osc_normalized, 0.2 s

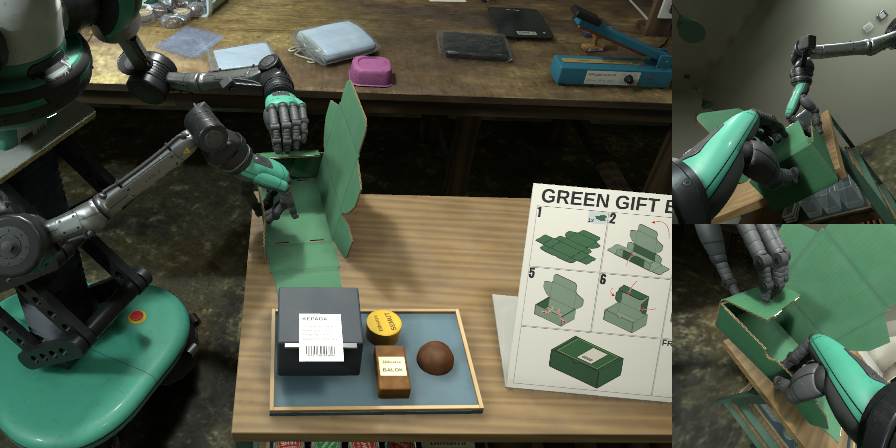R 518 32 859, -2 -2 -100, 69 73 -2, 0, tips 17 37 123, 22 51 126, 4 47 122, -12 44 120, -27 88 110. L 481 163 895, 41 -62 -66, -36 56 -75, 50, tips 15 -14 124, 21 -79 125, 4 -79 125, -13 -80 121, -28 -82 109. Base. Camera 976 -828 1639, -27 72 -64, 92 39 6

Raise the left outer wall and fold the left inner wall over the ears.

[0.000, 0.000, 0.000, 0.000, 0.000, 0.000, 1.00, 0.000, 0.000, 0.000, 0.000, 0.000, 0.000, 0.000, 0.000, 0.000, 0.000, 0.000, 0.000, 0.000, 0.000, 0.000, 0.015, -0.018, -0.021, 0.186, 0.129, -0.001, -0.05, 0.000, 0.000, 0.000, 0.000, 0.000, 0.000, 0.000, -0.008, 0.005, 0.000, 0.000, 0.000, 0.000, 0.000, 0.000, 0.000, 0.000, 0.000]
